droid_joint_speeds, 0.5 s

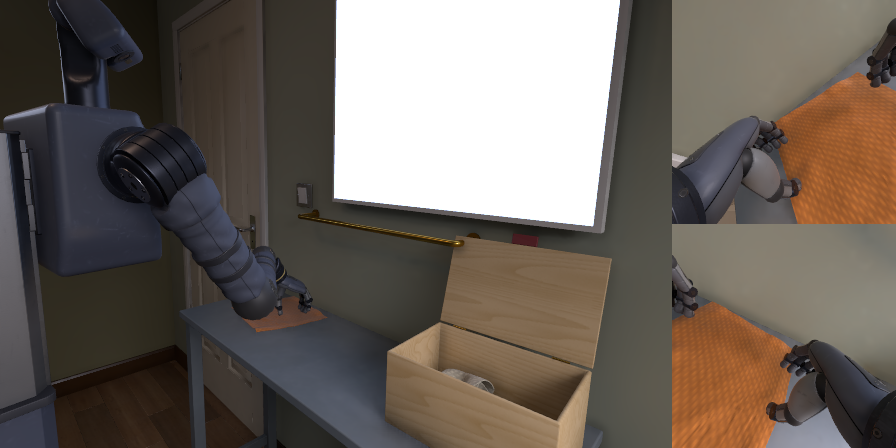R joints 33 -1 -51 71 -8 -73 73, 592 32 47, 7 13 -99, 95 -31 3, 56, tips 15 11 124, 21 82 125, 4 82 126, -13 83 122, -27 85 110. L joints 66 38 -98 66 75 -22 21, 647 219 43, -2 -14 -99, -95 30 -2, 56, tips 15 -11 124, 21 -83 125, 4 -83 125, -13 -83 122, -28 -85 110. Torso joints 799. Camera -224 -815 506, 77 62 -15, 63 -77 1

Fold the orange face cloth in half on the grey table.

[-0.03, 0.00, -0.02, -0.10, -0.05, 0.11, 0.04, 0.41, 0.000, 0.000, 0.000, 0.000, 0.000, 0.000, 0.000, 0.000, 0.000, 0.000, 0.000, 0.000, 0.000, 0.000, 0.000, -0.07, -0.07, 0.02, -0.12, 0.07, 0.07, -0.10, 0.41, 0.000, 0.000, 0.000, 0.000, 0.000, 0.000, 0.000, 0.000, 0.000, 0.000, 0.000, 0.000, 0.000, 0.000, 0.000, 0.000]
